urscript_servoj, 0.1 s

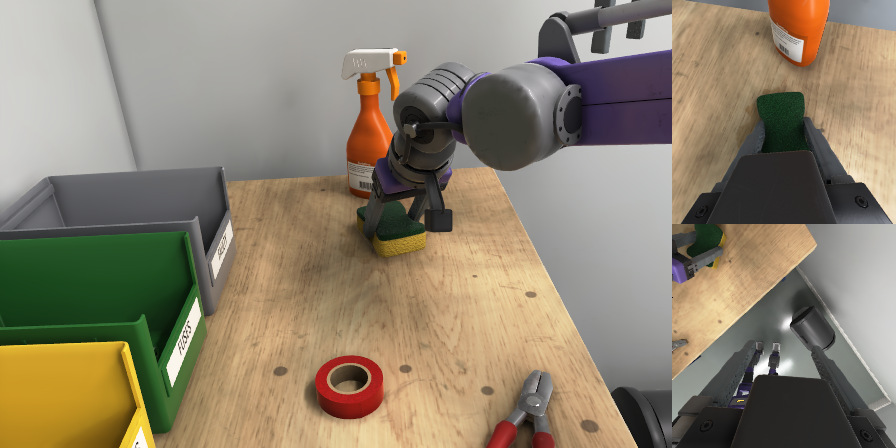R joints -4 40 49 -1 82 4, 566 -141 242, 0 0 -100, 0 -100 0, 80. L joints -4 43 97 15 50 -28, 741 75 22, 52 -24 -82, -42 -91 -1, 51. Torso joints 282. Camera 266 576 391, 67 -57 -47, -68 -73 -8
servoj([-0.0636, 0.6998, 0.8623, -0.0092, 1.4303, 0.0634]) # right
rq_move(0) # right
servoj([-0.0698, 0.7477, 1.6870, 0.2561, 0.8660, -0.4812]) # left
rq_move(91) # left
set_torso([0.282])

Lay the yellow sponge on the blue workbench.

servoj([-0.0637, 0.7145, 0.8489, -0.0093, 1.4307, 0.0637]) # right
servoj([-0.0827, 0.8609, 1.5899, 0.2491, 0.8677, -0.4671]) # left
rq_move(96) # left
